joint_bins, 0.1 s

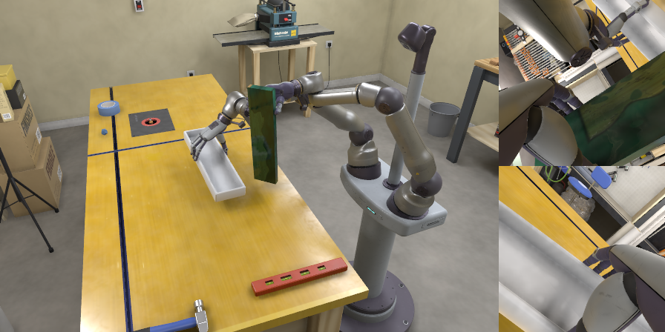R joints -6 45 55 -24 40 2, 737 -272 106, 10 -4 -99, 99 14 9, 106, tips 29 -11 135, 30 126 131, 6 122 133, -18 122 130. L joints -54 39 85 -104 64 22, 572 -92 363, 73 67 -13, -68 74 -1, 93, tips 16 4 138, 27 -105 138, 6 -106 138, -17 -106 134. Camera 1076 1099 958, -29 -78 -55, -93 36 -2

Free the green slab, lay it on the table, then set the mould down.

129 133 121 129 134 133 251 128 128 128 128 128 128 128 128 128 128 128 128 128 128 128 128 128 128 189 128 128 128 128 128 128 128 128 128 128 129 128
